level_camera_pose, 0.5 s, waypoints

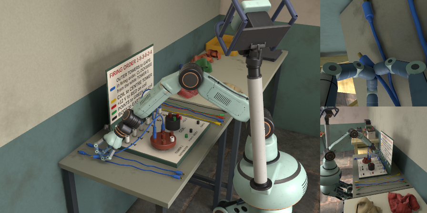R -290 1019 1419, -64 75 -15, 75 66 8, 2, tips 0 -6 127, 10 3 132, -10 3 133. Base. Camera 1048, 0 47 89, 100 0 0
R428755605436575485575566508002t500500500i500500500m500500500 B500500500

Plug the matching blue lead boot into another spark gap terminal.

R433742607448586496582551527000t500505498i483493487m518493485
